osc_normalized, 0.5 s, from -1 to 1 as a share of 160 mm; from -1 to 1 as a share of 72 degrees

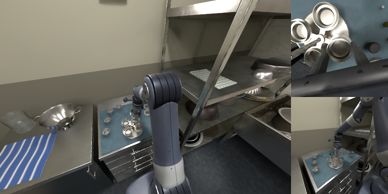R 511 4 106, 2 17 -98, 99 -17 -1, 52. Base. Camera 21 121 671, 73 -30 -61, -38 -93 0

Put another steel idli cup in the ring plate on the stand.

[-0.001, 0.002, -0.159, 0.000, 0.000, 0.000, 0.21, 0.000, 0.000, 0.000]
